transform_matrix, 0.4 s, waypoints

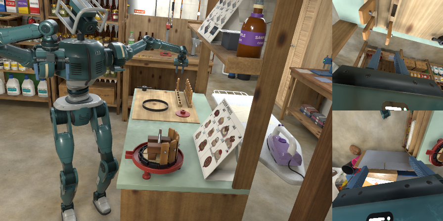R 372 -239 409, 0 0 -100, 26 97 0, 110. L -113 842 204, -36 23 -90, -52 -85 -1, 36. Base. Camera 1565 -489 798, -73 54 -41, 56 82 9
right matrix: -0.966 0.258 -0.002 0.372 0.258 0.966 -0.002 -0.239 0.001 -0.003 -1.000 0.409; gripper: 0.110
left matrix: 0.773 -0.519 -0.365 -0.113 -0.466 -0.854 0.230 0.842 -0.431 -0.007 -0.902 0.204; gripper: 0.036
base: 0.000 0.000 0.000

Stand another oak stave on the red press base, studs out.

right matrix: -0.966 0.258 -0.002 0.372 0.258 0.966 -0.003 -0.239 0.001 -0.003 -1.000 0.409
left matrix: 0.764 -0.529 -0.369 -0.121 -0.471 -0.849 0.241 0.851 -0.441 -0.010 -0.898 0.147
